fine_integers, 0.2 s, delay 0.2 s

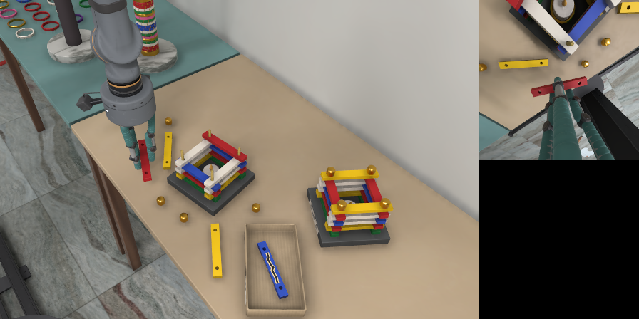R 507 32 75, 1 0 -100, 9 -100 0, 27. Camera 256 -592 760, 45 51 -73, 78 -63 4
50735,3181,7469,31355,1492,217,2724

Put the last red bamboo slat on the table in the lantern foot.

53413,-1066,12799,30736,6366,121,1844
